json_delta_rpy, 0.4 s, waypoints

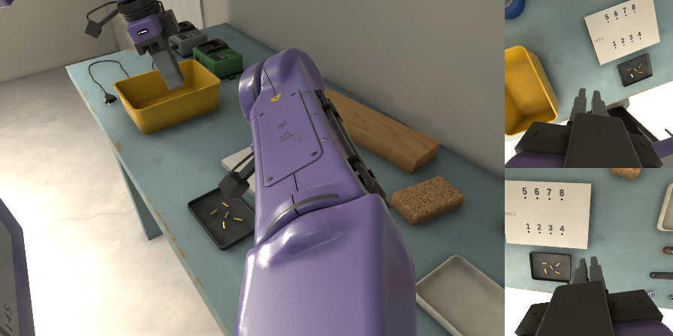R 510 -66 933, 19 10 -98, 34 -94 -3, 9. L 455 262 1004, 20 -18 -96, -44 -90 7, 14. Camera 282 -367 1332, 35 66 -66, 87 -50 -4

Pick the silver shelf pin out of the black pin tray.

{"right": {"position": {"x": -59.3, "y": 119.4, "z": -54.6}, "rotation": {"roll": 3.2, "pitch": -13.8, "yaw": 21.7}}, "left": {"position": {"x": -39.0, "y": -77.8, "z": -12.9}, "rotation": {"roll": -5.4, "pitch": -17.3, "yaw": -28.4}}}
